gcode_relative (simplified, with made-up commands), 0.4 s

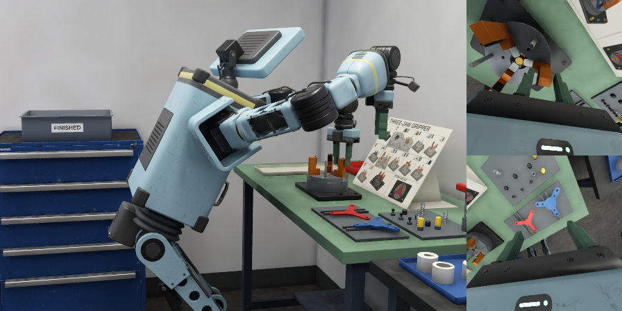R 464 -410 284, 1 0 -100, -36 -93 0, 88. L 537 -2 125, -1 -1 -100, 50 -87 0, 38. Base. Camera -327 -1887 487, 23 96 -17, 97 -24 1

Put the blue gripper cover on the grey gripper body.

T1 G91 G1 X10.5 Y-36.8 Z-97.6 A0.2 B0.1 C-21.8 S37.9
T2 G91 G1 X-1.4 Y4.8 Z33.4
